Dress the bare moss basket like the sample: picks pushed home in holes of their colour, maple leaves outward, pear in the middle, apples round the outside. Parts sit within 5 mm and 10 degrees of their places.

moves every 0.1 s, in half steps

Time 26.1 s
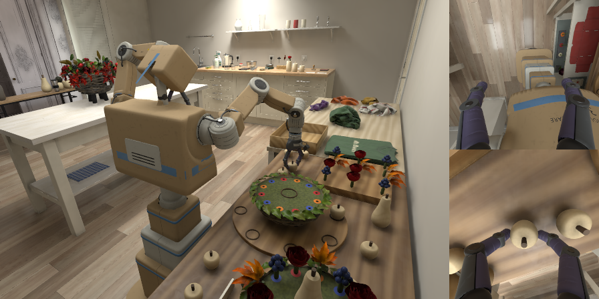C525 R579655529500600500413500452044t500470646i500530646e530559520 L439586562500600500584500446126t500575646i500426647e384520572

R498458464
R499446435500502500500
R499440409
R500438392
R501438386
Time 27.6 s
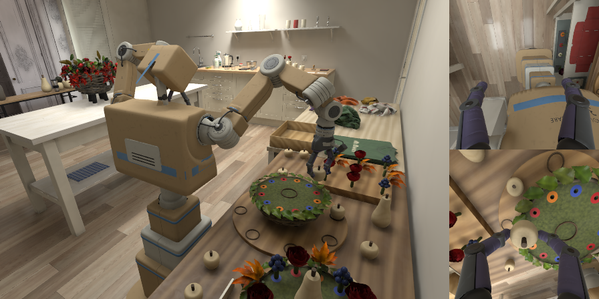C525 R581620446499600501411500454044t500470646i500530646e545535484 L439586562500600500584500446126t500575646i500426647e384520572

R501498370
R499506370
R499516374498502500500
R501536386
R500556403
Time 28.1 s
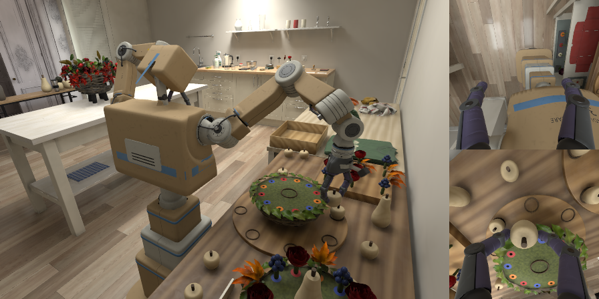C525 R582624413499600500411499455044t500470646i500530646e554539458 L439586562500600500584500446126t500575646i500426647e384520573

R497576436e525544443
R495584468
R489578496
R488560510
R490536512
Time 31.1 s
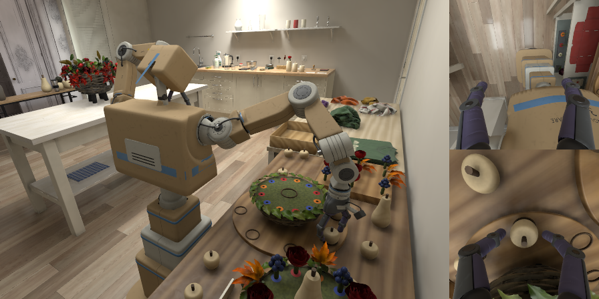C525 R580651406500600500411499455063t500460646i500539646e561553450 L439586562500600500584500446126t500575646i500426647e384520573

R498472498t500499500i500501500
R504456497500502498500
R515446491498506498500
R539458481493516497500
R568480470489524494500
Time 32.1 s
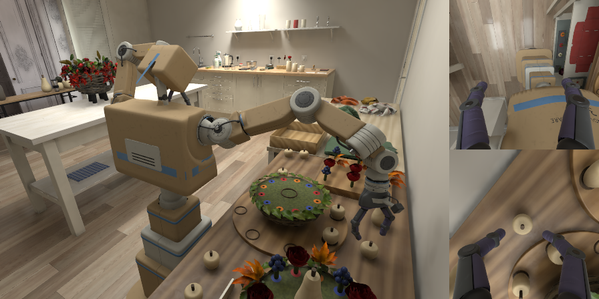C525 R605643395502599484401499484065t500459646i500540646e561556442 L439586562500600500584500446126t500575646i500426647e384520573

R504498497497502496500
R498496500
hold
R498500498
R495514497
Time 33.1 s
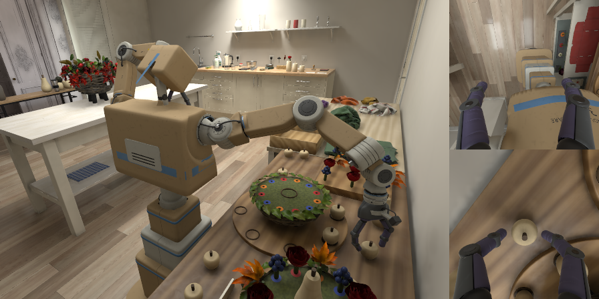C525 R605654394503598483401500484058t500462646i500537646e563562442 L439586562500600500584500446126t500575646i500426647e384520573

R498508500t500505500i500495500
Rt500505500i500495500
Rt500505500i500495500
Rt500504500i500495500
R496494499t500504500i500495500
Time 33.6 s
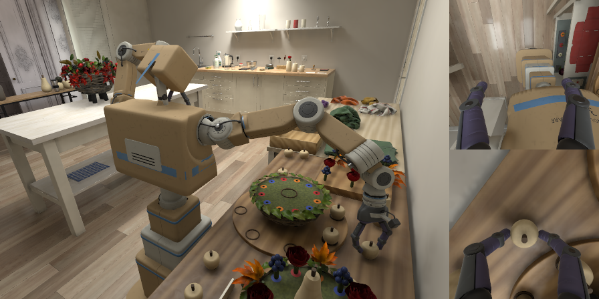C525 R605655394503598483401500484046t500469646i500531647e563563442 L439586562500600500584500446126t500575646i500426647e384520573

R492486499i500495499
R484476499500502500500t500507498i500489497
R460464501500506500500t500511497i500483495
R433456501500510500500i500484496
R409452501500514500500t500512497i500483496e486446537
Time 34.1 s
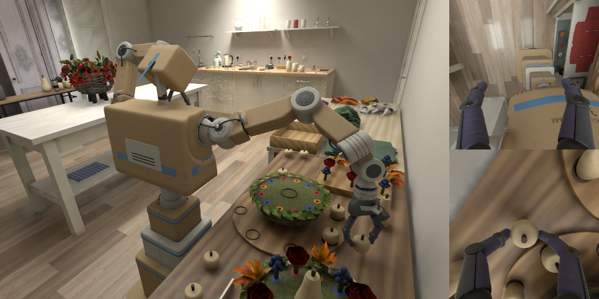C525 R595648394502598482401501490044t500470646i500530646e562557447 L439586562500600500584500446126t500575646i500426647e384520573

R391454500500516502500
R376464500500518502500
R374474499500518502500
R374484499502518502500
R374490501502520502500
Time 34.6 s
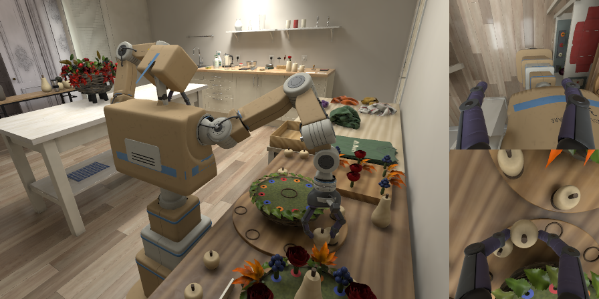C525 R563641394500598483400501506044t500470646i500530646e559547455 L439586562500600500584500446126t500575646i500426647e384520573

R387498505500518502500
R406508510500514502500
R439520512501508504500
R470528515500504502500
R488526514500502502500
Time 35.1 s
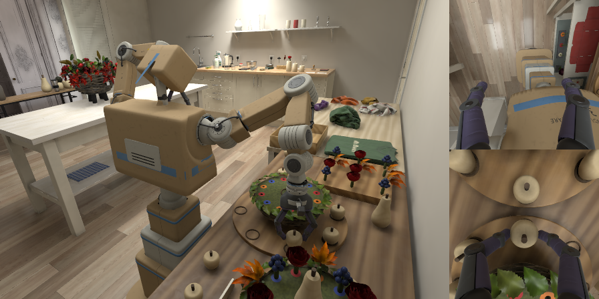C525 R547646397498598483401500515044t500470646i500530646e559548454 L439586562500600500584500447126t500575646i500426647e384520573

R495518509
hold
hold
R498496500
hold
R496498501
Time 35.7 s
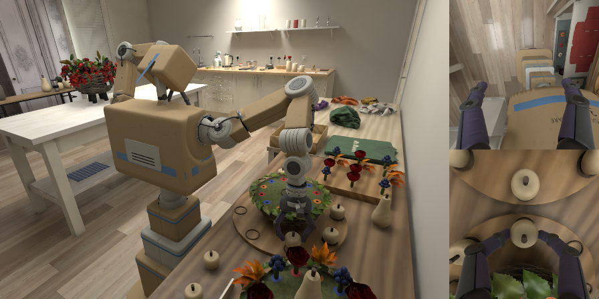C525 R547647398497598483401500515044t500470646i500530646e560549455 L439586562500600500584500446126t500575646i500426647e384520573

R496506501
R498514500
R498514500
R498512500t500509498i500488497
Rt500503499i500496499
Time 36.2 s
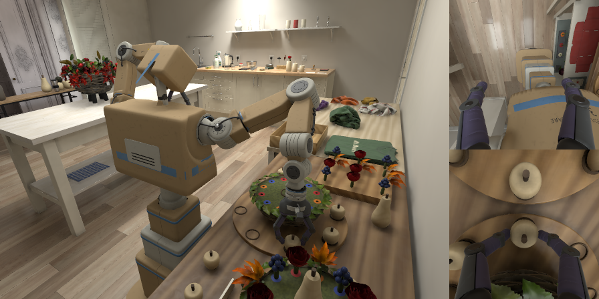C525 R547651399497598483401500515044t500470646i500530646e561551454 L439586562500600500584500446126t500575646i500426647e384520573

R498500498t500499500i500501500
Rt500497500i500503500
Rt500495500i500505500
Rt500491500i500509500
Rt500493500i500507500
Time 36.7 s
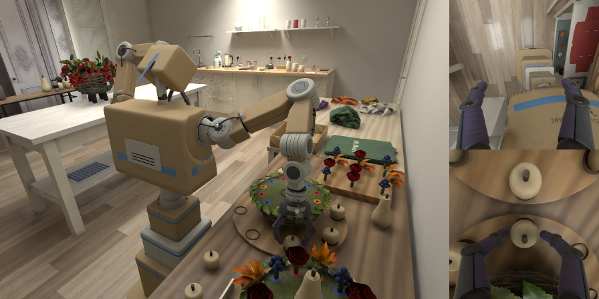C525 R547651398497598483401500515059t500462646i500537646e561551453 L439586562500600500584500446126t500575646i500426647e384520573

hold
hold
R496488501
R496474499t500499500
R495456497500502500500
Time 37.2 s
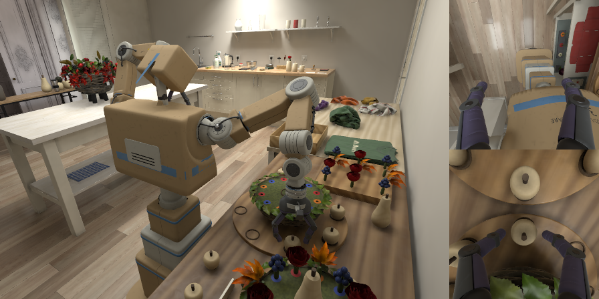C525 R547648398497598483401500515064t500460646i500540646e560550454 L439586562500600500584500446126t500575646i500426647e384520573

R493444495500504500500e484470515
R484444487500510500500
R474452478498516500500
R472466476498516500500
R479482481500512500500
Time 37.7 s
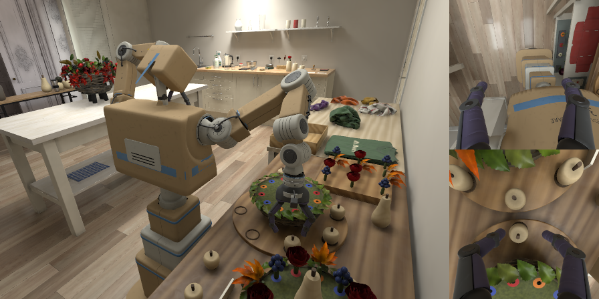C525 R542637394495598482403500525064t500459646i500540646e557544455 L439586562500600500584500446126t500575646i500426647e384520573

R486492488
hold
hold
R498496500
hold
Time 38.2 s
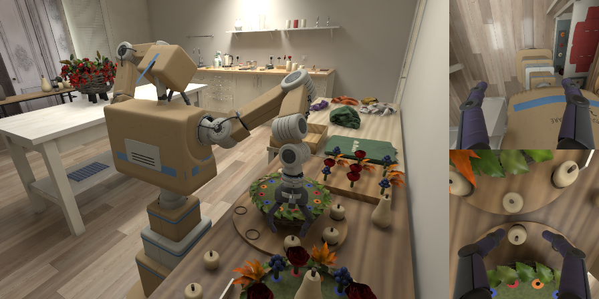C525 R541636393495598482404500527064t500459646i500540646e557544454 L439586562500600500584500446126t500575646i500426647e384520573

B496503502
B488508507
B479514511
B471520515
B464525519
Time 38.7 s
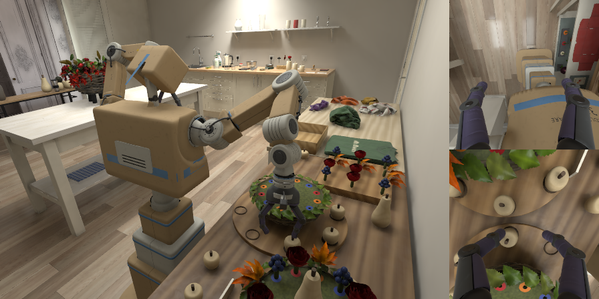C525 R534636392495598482403500523064t500459646i500540646e549543453 L425586558500600500586500450126t500575646i500426647e372520567

B456530523
B452532525
B448535527
B444537529
B443538529
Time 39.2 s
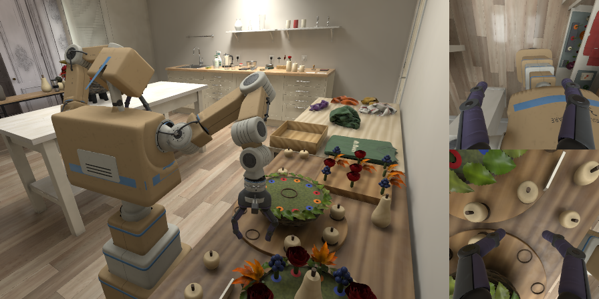C525 R513636389497598482401500514064t500459646i500540646e523544451 L388586542500600500591500458126t500575646i500426647e336520548

B444538529
B444538529
B448534526
B451532525
B459528522
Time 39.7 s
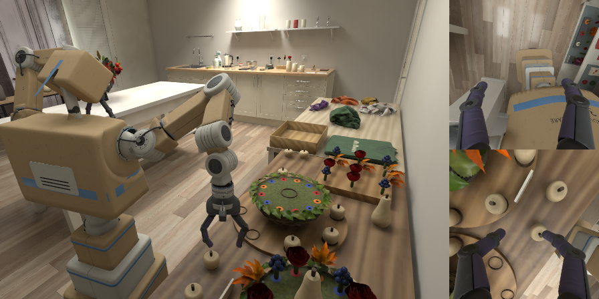C525 R493636383499598482400500504064t500459646i500540646e496544446 L353586523500600500595500468126t500575646i500426647e301520523

B464525519
B473519514
B480514510
B489507505
hold
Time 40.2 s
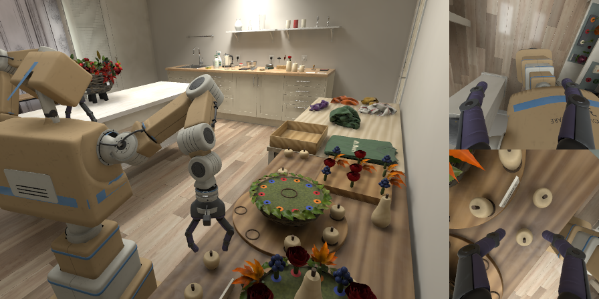C525 R484636380500598482400500500064t500459646i500540646e483544443 L339586514500600500596500472126t500575646i500426647e285520510

hold
hold
hold
hold
hold
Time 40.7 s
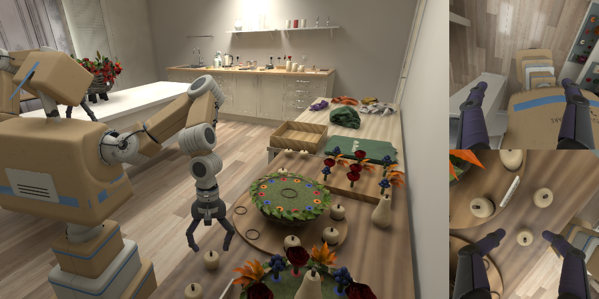C525 R485636380500598482400500500064t500459646i500540646e483544442 L340586515500600500596500472126t500575646i500426647e284520510

hold
hold
R492500489500506500500
R484506476500512500500
R473514458502524500500
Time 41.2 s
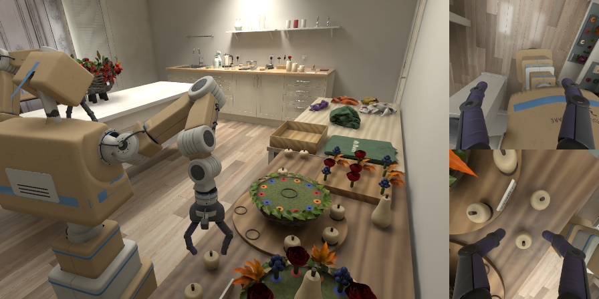C525 R483637377499598482400500506064t500459646i500540646e484544440 L340586515500600500596500472126t500575646i500426647e284520510

R462522441502534500500
R458524432500538500500
R461522438500534498500e518538438
R470516456500526498500e514538453
R479508473500516500500e510528472
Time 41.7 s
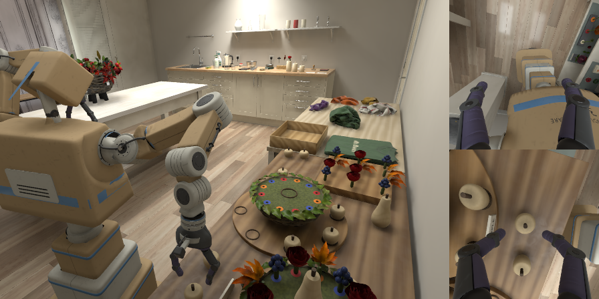C525 R474643363494599484406500534064t500459646i500540646e488552423 L340586515500600500596500472126t500575646i500426647e284520510

R490502488e506516489
R495498495
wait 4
R498498498
R497498496
hold
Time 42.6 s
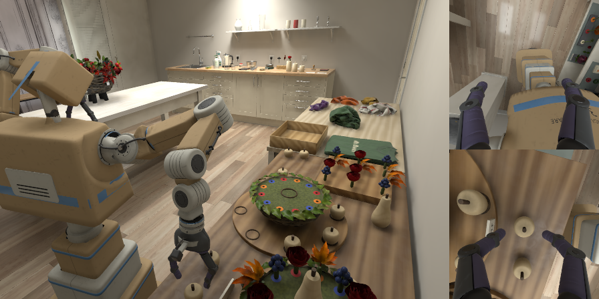C525 R473644361494598484407500536064t500459646i500540646e489555421 L340586515500600500596500472126t500575646i500426647e284520510

hold
hold
R498512498e506518499
R496530499e511534494
R496544499e511532490
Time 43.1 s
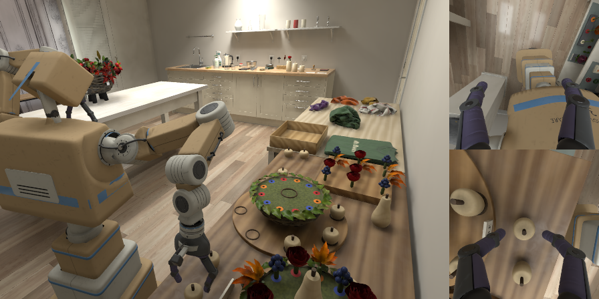C525 R473648361493598484407500536064t500459646i500540646e490558421 L340586515500600500596500472126t500575646i500426647e284520510

R498546498t500505500i500495500e508526488
R498536500
R498522500t500505500
Rt500505500i500495500
R496500499t500505500i500495500
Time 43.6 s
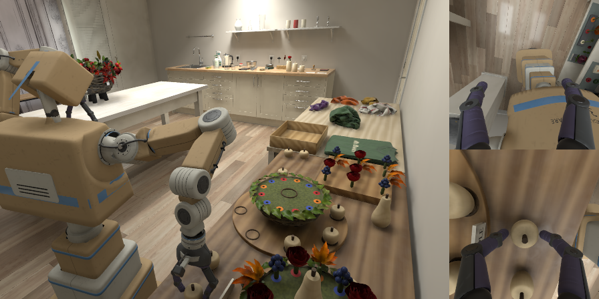C525 R473656361494598484407500536052t500466646i500534646e491562419 L340586515500600500596500472126t500575646i500426647e284520510

Rt500505500
R498498498t500504500i500496500
Rt500500501i500500501
R501488504500502500500t500503499i500493499
R508478511500504500500t500508498i500487497
R523464531500510500500t500511497i500483496
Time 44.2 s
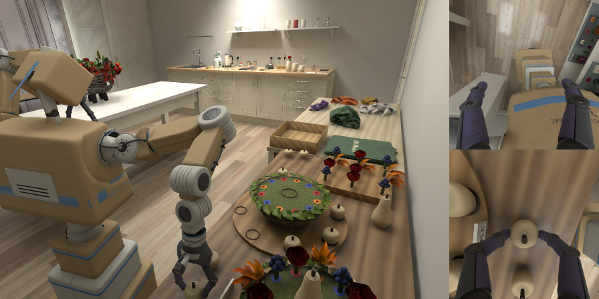C525 R474654362493598484407500537045t500469646i500530646e491561420 L340586515500600500596500472126t500575646i500426647e284520510

R541456552500518500500
R559454573500524500500t500512497i500483496
R572456589500528500500i500484496
R577464597500530500500
R579474598502532500500
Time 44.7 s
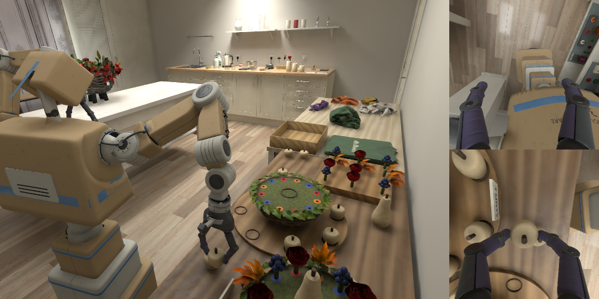C525 R490643383490598485417500556044t500470646i500530646e486547441 L340586515500600500596500472126t500575646i500426647e284520510

R579484598502534500500
R580490600502534500500
R579494596502532498500
R571500585502526498500
R558514565502520498500
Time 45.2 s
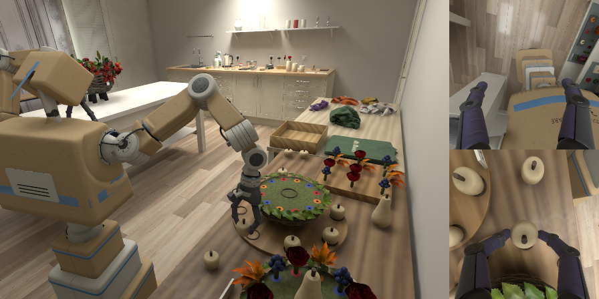C525 R511642409486598489436500577044t500470646i500530646e482544449 L340586515500600500596500472126t500575646i500426647e284520510

R539526542500512500500
R522528523502506500500
R510520511502502498500
R500510502
R498500498
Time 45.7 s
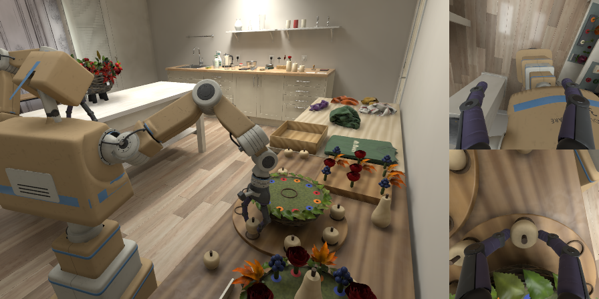C525 R518648416486598490441500581044t500470646i500530646e485548448 L340586515500600500596500472126t500575646i500426647e284520510

hold
hold
R498506498
R498514498
R498514498
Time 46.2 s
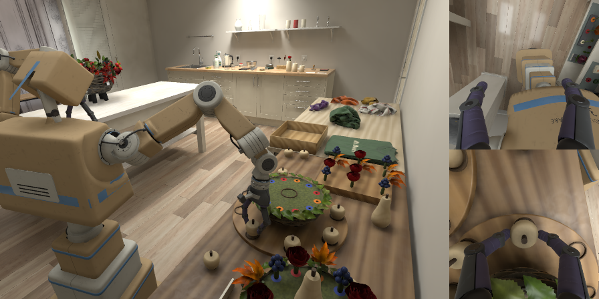C525 R518650416486598490441500581044t500470646i500530646e485549448 L340586515500600500596500472126t500575646i500426647e284520510

R498510498t500509498i500488497
R496504499t500503499i500496499
R496500499t500499500i500501500
R498498498t500497500i500503500
Rt500495500i500505500
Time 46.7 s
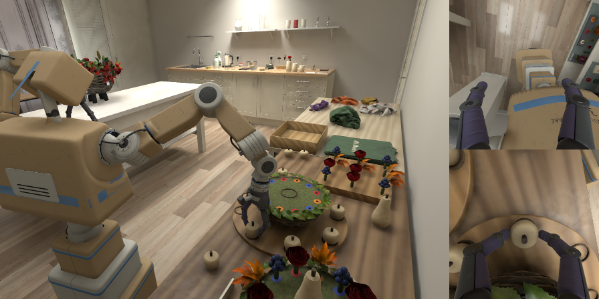C525 R518652415486598490441500581049t500467646i500532646e486550448 L340586515500600500596500472126t500575646i500426647e284520510

Rt500491500i500509500
Rt500493500i500507500
hold
R498494498
R498486498
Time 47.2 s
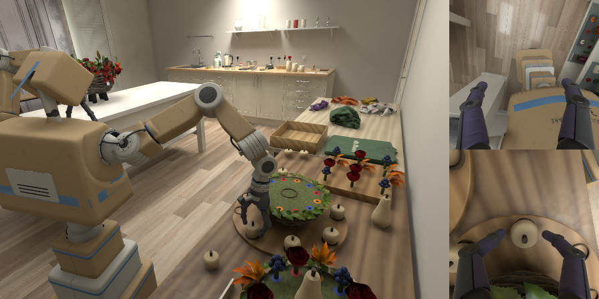C525 R518651415486598490441500581063t500460646i500539646e486550448 L340586515500600500596500472126t500575646i500426647e284520510

R496476499t500499500i500501500
R493460497500498500500
R491448493498494502500
R474454480497484505500
R454470465493474507500
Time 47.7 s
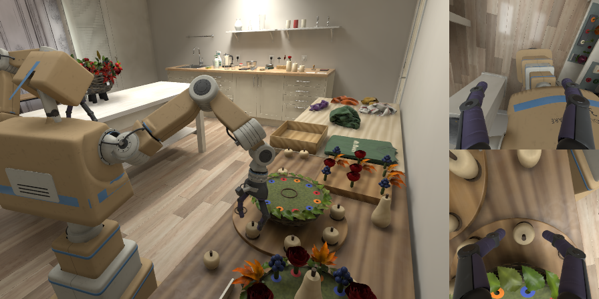C525 R514642413485598487434500575065t500459646i500540646e482545450 L340586515500600500596500472126t500575646i500426647e284520510

R433488450490460512500
R419500439486450512500
R410506434482444513500e492536562
R410508434482446511500
R417508441483452509500
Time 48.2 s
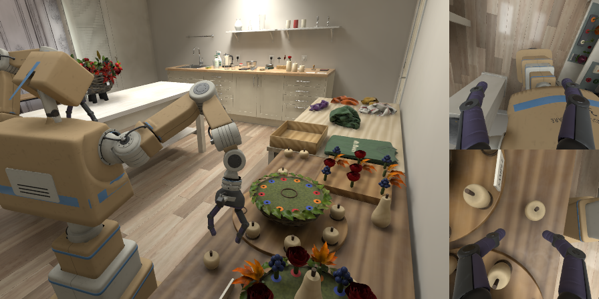C525 R493643396486593466408500539065t500459646i500540646e480551464 L340586515500600500596500472126t500575646i500426647e284520510

R431506449485458507500
R449502462488468504500
R468500477492482501500
R484498490496492501500
R493498497
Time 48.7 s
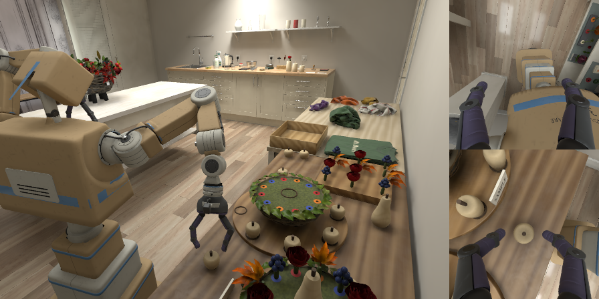C525 R484644389492590457402500519065t500459646i500540646e480557468 L340586515500600500596500472126t500575646i500426647e284520510

R498498498
hold
R498500498
R498512500
R498528500
R498542500
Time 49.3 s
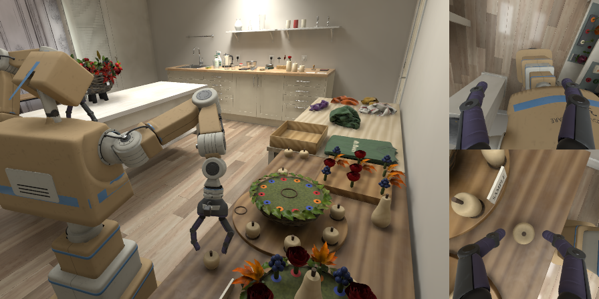C525 R483647389492590457402500519065t500459646i500540646e482559468 L340586515500600500596500472126t500575646i500426647e284520510

R500546498t500505500i500495500
R498536498
R498522498t500505500
R498508500t500505500i500495500
Rt500505500i500495500
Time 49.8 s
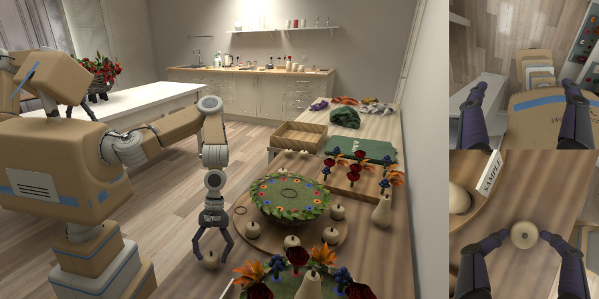C525 R484656389492590457402500520054t500465646i500535646e484564466 L340586515500600500596500472126t500575646i500426647e284520510

Rt500504500
Rt500504500i500496500
Rt500504500i500496500
R498490502500498500500t500501500i500497500
R502482510500492500500t500505499i500491498
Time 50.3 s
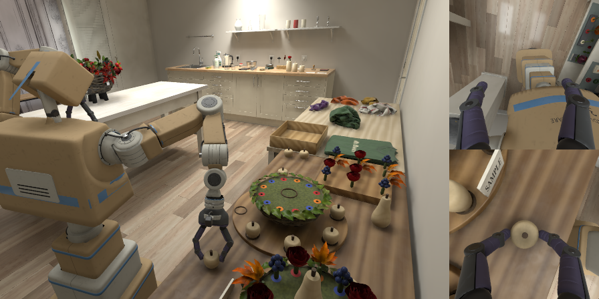C525 R484655390492590457402500518046t500469646i500532647e484564467 L340586515500600500596500472126t500575646i500426647e284520510

R511474531500480500500t500509498i500485497
R521470553500466500500t500511497i500484496
R531470576500452500500t500512497i500483496
R535476589500444500500e427476571
R536478595500440500500
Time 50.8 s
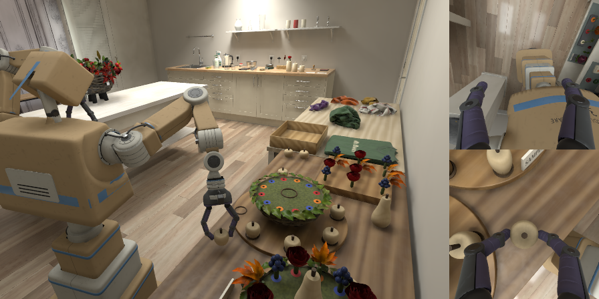C525 R492648408509590457402500479044t500470646i500530646e471559481 L340586515500600500596500472126t500575646i500426647e284520510

R535478598500438500500
R531478598502438500500
R531478600502438500500
R529478599500440500500
R526478597500440500500e434482519
